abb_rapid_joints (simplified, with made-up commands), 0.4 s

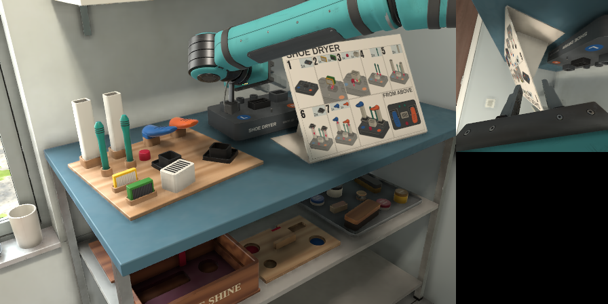R joints -18 2 107 -60 95 91, 643 -9 197, 5 -89 -45, 91 22 -34, 40. Camera -53 698 471, 71 -57 -41, -64 -77 -3
MoveAbsJ [-18.4,2.0,106.7,-59.9,94.7,91.2], v10, fine, tool0;
g_MoveTo 40.4;

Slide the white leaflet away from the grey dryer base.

MoveAbsJ [-16.3,9.3,107.1,-66.2,108.1,96.3], v80, fine, tool0;
